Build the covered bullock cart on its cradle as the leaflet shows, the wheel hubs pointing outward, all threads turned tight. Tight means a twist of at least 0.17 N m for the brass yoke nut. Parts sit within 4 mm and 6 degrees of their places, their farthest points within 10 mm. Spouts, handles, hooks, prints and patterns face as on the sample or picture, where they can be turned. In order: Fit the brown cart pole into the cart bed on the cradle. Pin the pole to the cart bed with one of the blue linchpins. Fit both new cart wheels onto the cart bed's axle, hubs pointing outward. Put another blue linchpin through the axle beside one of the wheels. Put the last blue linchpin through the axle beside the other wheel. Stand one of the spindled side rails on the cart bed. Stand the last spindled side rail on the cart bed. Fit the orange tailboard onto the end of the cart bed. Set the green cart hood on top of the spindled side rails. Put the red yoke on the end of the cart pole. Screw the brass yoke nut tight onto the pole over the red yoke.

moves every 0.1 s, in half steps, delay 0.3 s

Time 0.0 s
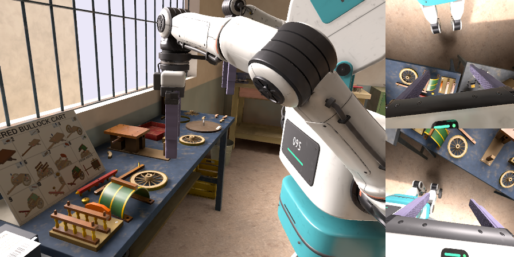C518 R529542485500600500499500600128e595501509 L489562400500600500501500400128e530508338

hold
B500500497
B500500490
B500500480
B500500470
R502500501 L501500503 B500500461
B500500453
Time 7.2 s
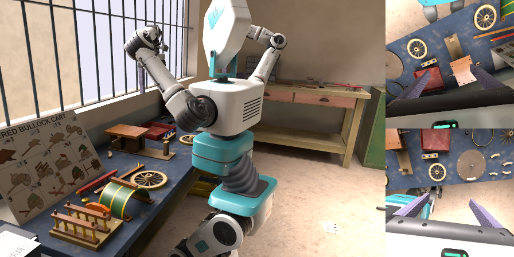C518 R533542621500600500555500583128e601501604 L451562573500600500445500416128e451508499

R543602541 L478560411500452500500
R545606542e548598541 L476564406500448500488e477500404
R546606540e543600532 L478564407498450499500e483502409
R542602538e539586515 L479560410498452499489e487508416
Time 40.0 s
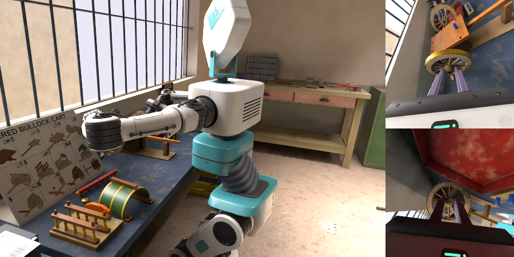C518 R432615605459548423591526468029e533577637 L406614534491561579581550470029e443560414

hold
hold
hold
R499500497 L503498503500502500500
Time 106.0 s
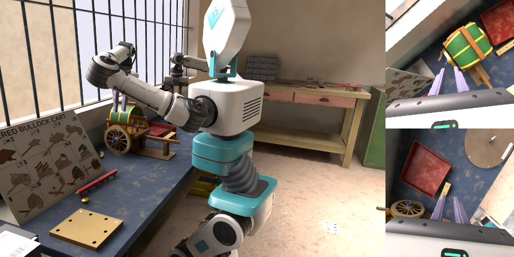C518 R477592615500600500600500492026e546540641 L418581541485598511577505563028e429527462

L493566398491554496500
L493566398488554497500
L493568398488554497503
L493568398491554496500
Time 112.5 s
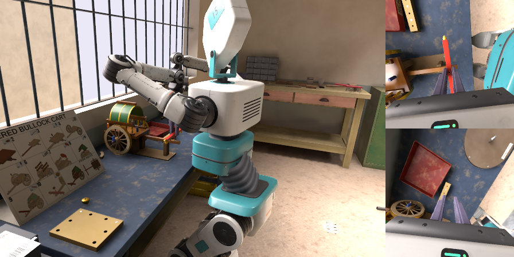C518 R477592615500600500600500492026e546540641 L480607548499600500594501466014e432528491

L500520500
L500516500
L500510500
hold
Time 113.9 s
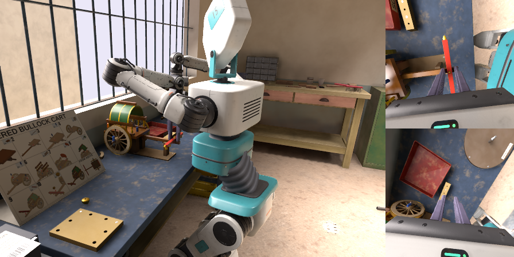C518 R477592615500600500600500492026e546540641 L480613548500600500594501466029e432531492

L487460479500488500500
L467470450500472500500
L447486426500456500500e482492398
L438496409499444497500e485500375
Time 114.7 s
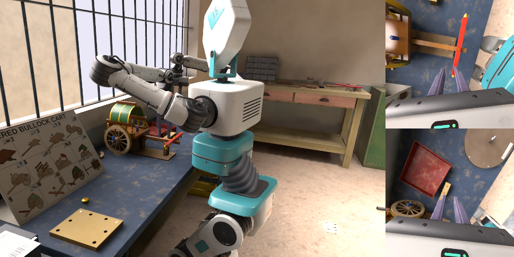C518 R477592615500600500600500492026e546540641 L468605531500600501600500503029e429527470

L432524402497442501504
L432524402497442501500e546560382
L431524399497440501500e558564390
L430524401497440501500
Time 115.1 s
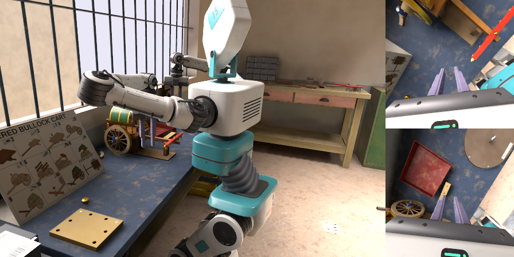C518 R477592615500600500600500492026e546540641 L453608509500600501589499547029e431536440

L430524401497440501504
L430524401497440501500
L431524399497440501500
L431524399497440501500
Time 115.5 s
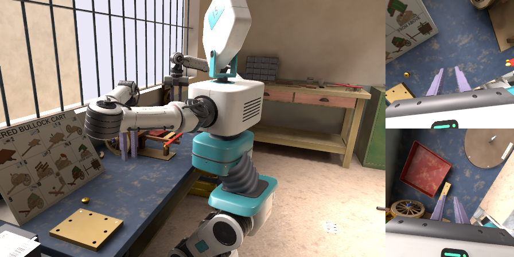C518 R477592615500600500600500492026e546540641 L439613488501600502560498580037e443552415

L431524399497440501503
L433522405497444501500e541536481
L439520411497448501500
L453516433497460501500
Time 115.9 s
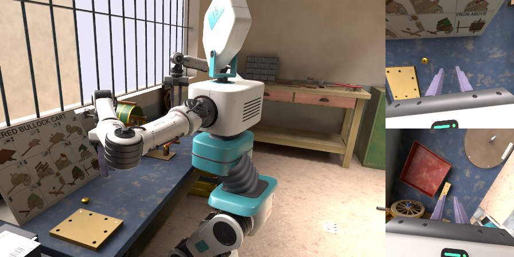C518 R477592615500600500600500492026e546540641 L425618467501600502519498598040e458565402

L469510456497476501500
L483504479497490503500
hold
hold
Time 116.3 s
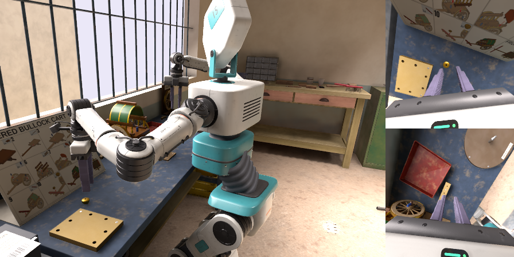C518 R477592615500600500600500492026e546540641 L414622450501600501485499599040e466571398

L498500499500500500500
hold
hold
L500510500
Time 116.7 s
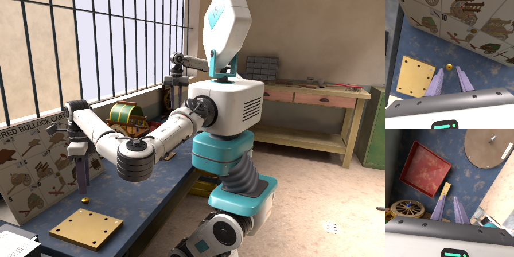C518 R477592615500600500600500492026e546540641 L412623449500600500482500598040e466571398

L503522499
L503536499498498499500
L503544499
L501538498
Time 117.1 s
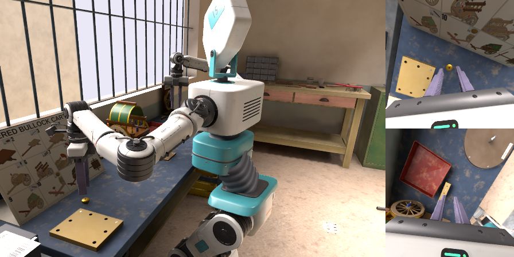C518 R477592615500600500600500492026e546540641 L412624449500600501482499598040e467571398

L501528498
L500516500
L500510500
hold
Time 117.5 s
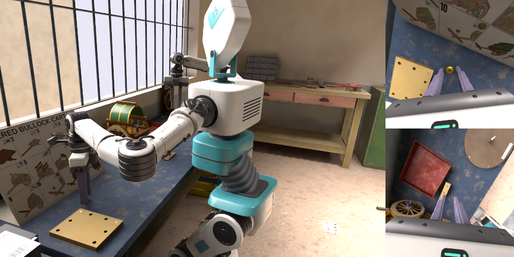C518 R477592615500600500600500492026e546540641 L413632448500600500481500598040e468571398

hold
L500500500500500500460
hold
hold
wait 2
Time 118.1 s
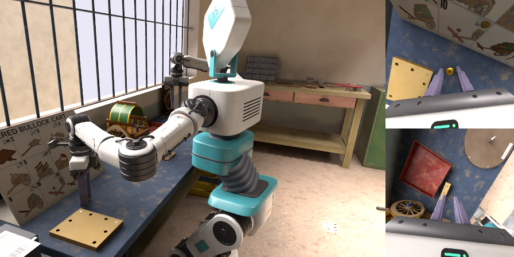C518 R477592615500600500600500492026e546540641 L413634448500600500481500598040e468571398

hold
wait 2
L500488500e499510502
L501474503e500508500
L513464521
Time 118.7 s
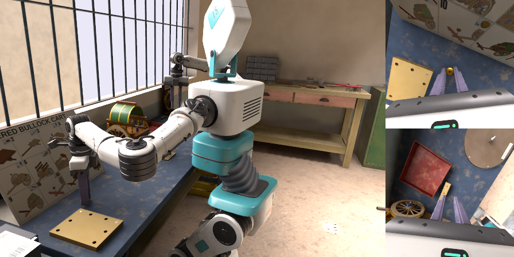C518 R477592615500600500600500492026e546540641 L413634448500600500481500598024e468571398

L529460543
L546462569
L559468590
L566472597
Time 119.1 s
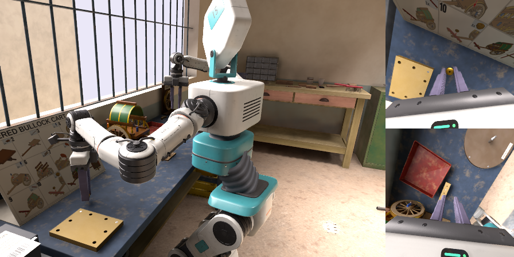C518 R477592615500600500600500492026e546540641 L414630450500600500481500598024e467571398

L568472598
L567470600
L567470600
L569472601e426426577
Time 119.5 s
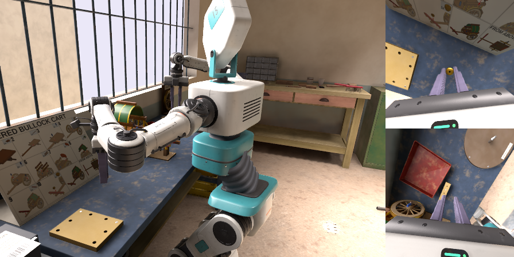C518 R477592615500600500600500492026e546540641 L426622468499600499481501598024e459565402

L569472601
L567468600
L567470600
L566470602e462424625
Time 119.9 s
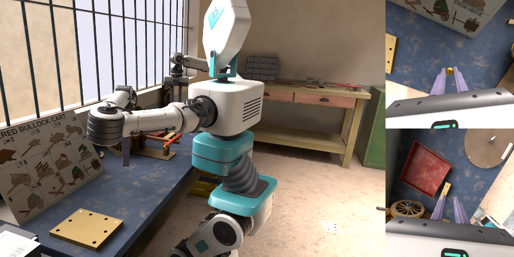C518 R477592615500600500600500492026e546540641 L440616489500600499482501598024e443552415

L568470603e475428629
L568470603e490436631
L568472603e503448631
L567476604503502499500e515456629
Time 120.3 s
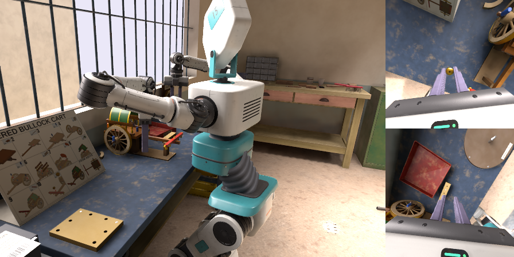C518 R477592615500600500600500492026e546540641 L454609510499600499481501598024e431535440

L566480604
L561486595
L554496581
L533508550
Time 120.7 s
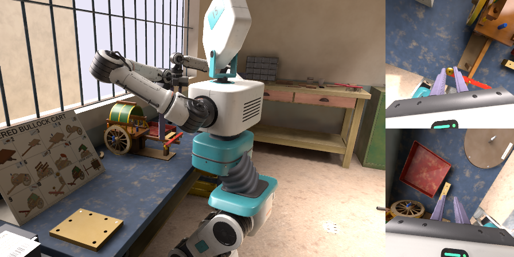C518 R477592615500600500600500492026e546540641 L469604532499600499482501598024e432522469

L511514520
L500512504
hold
hold
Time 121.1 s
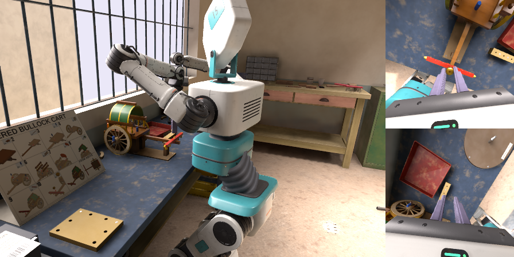C518 R477592615500600500600500492026e546540641 L480603548499600499482501598024e437519489

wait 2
L498502499
L498506499
L500510500
L500510500
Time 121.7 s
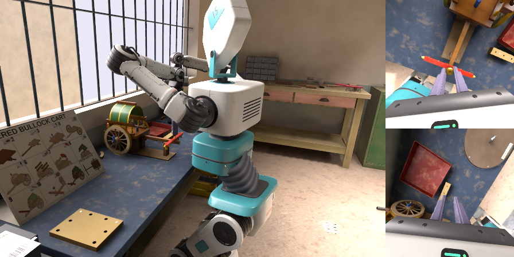C518 R477592615500600500600500492026e546540641 L480604548500600500482500598024e437520490

L500510500
L500508500501500498500
L500508500
hold
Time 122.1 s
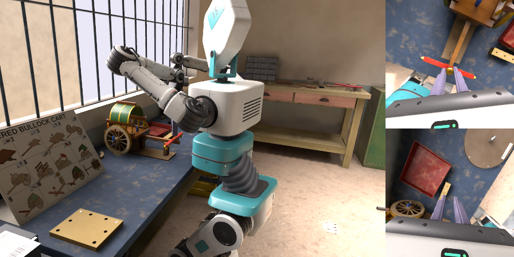C518 R477592615500600500600500492026e546540641 L480606548500600500482500598024e436520490

L499504502
L499502502
hold
hold
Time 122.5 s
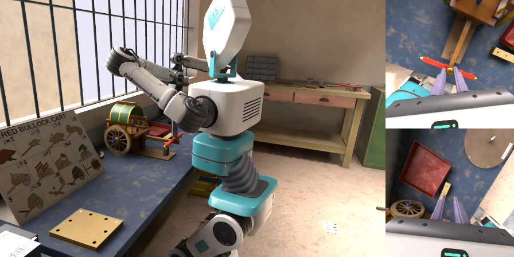C518 R477592615500600500600500492026e546540641 L480608548501600500482500598024e436521490

hold
hold
L498500499502546501500
L498500499502592501500
L498500499500608500500
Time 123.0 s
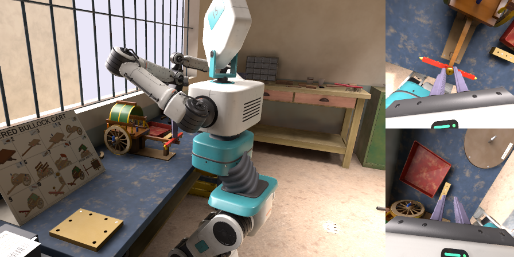C518 R477592615500600500600500492026e546540641 L480608548501600500482500598024e436522490

L499500502500608500500
L499500502502610501500e489526506
L499500502502606501500
L498500499502580501500
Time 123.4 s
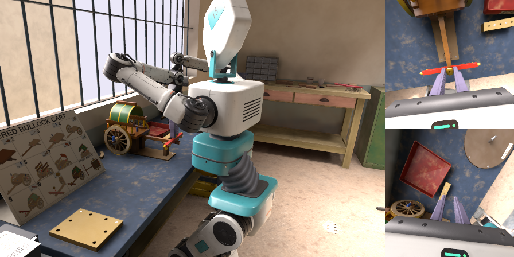C518 R477592615500600500600500492026e546540641 L480608548501600500545500589024e433527491

L498500499500552500500
L500500500500538500500
L499500502500536500500
L499500502500536500500
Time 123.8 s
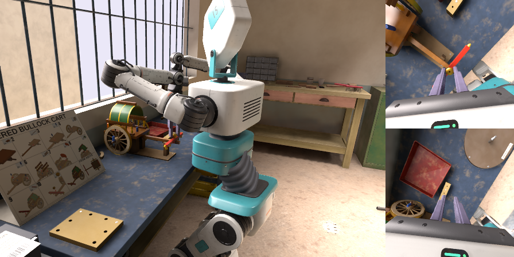C518 R477592615500600500600500492026e546540641 L480608548501600500591499542024e431532491

L500500500502540501500
L500500500502566501500
L500500500500594500500
L500500500500608500500e494522504
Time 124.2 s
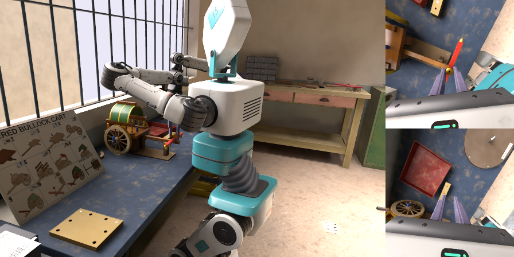C518 R477592615500600500600500492026e546540641 L480608548501600500599499515024e430535492

L500500500500610500500
L500500500500610500500
L500500500500604500500
L500500500501578498500
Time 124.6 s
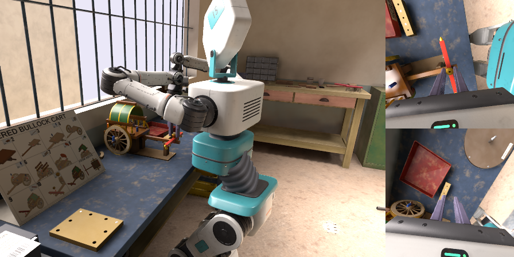C518 R477592615500600500600500492026e546540641 L480608548501600500585499448024e429539493

L500500500501552498500
L500500500500540500500
L500500500500538500500
L500500500500536500500
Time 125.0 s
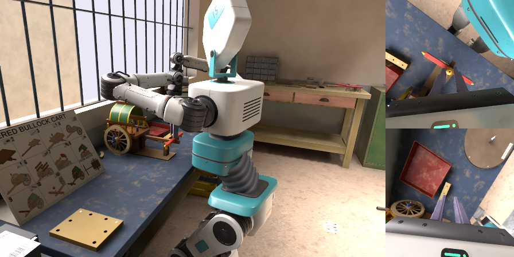C518 R477592615500600500600500492026e546540641 L480608548501600500535500406024e427544494

L500500500500540500500e500500500
L500500500500566500500
L500500500500594500500
L500500500500608500500
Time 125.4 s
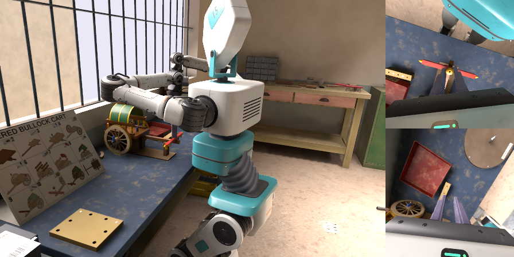C518 R477592615500600500600500492026e546540641 L480608548501600500506500400024e427546494

L500500500500606500500
L500500500500580500500
L500500500498552499500
L500500500499538497500
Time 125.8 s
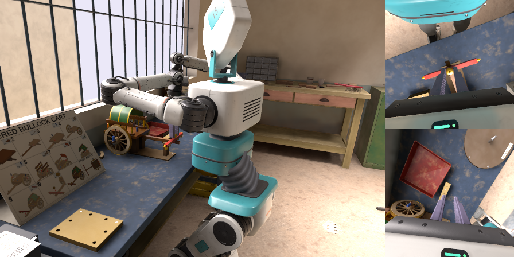C518 R477592615500600500600500492026e546540641 L480608548500600500441500419024e427549495

L500500500501536498500
L500500500500536500500
L500500500500542500500
L500500500500568500500e498504499
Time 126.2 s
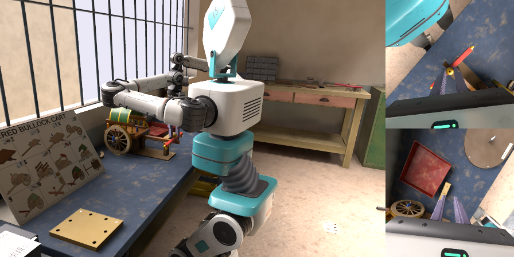C518 R477592615500600500600500492026e546540641 L480608548501600499414500449024e427551496

L500500500501594498500
L500500500501606498500
L500500500500602500500
L500502500500564500500
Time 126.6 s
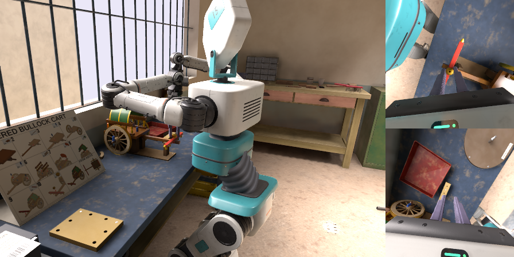C518 R477592615500600500600500492026e546540641 L480608548500600499400500490024e427553496

L500502500501524498500
hold
hold
L500500500498498499511
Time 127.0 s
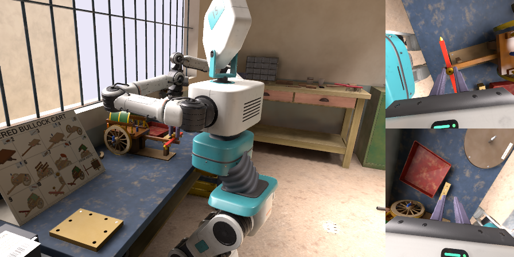C518 R477592615500600500600500492026e546540641 L480608548500600500412500547024e427556497

hold
hold
hold
L500500500501494498500
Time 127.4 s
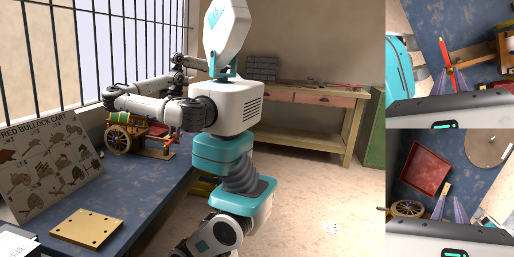C518 R477592615500600500600500492026e546540641 L480608548499600500412500547026e427556497

L499500502501456498500
L500500500500414500500
L500500500500396500500
L500500500500394500500e499480493
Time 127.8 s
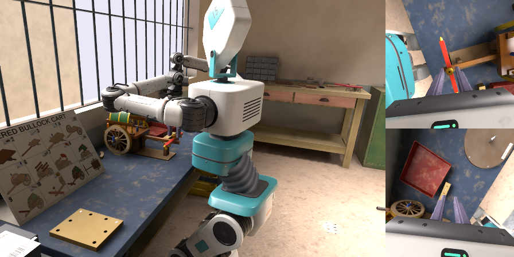C518 R477592615500600500600500492026e546540641 L480608548501600500409501542035e427556497

L500500500500392500500
L500500500501396498500
L500500500501422498500
L500500500500450500500
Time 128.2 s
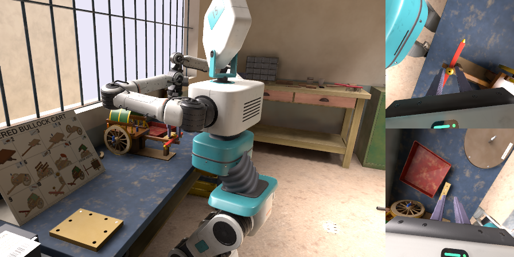C518 R477592615500600500600500492026e546540641 L480608548500600500406500467035e427553496

L502500501500462500500
L502500501500464500500
L500500500500464500500
L500500500500460500500e500486496
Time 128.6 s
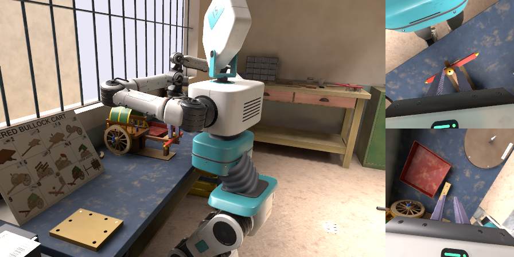C518 R477592615500600500600500492026e546540641 L480608548500600501435501424035e427550495

L500500500500436500500
L500500500501414498500
L500500500501424498500
L498500499500448500500
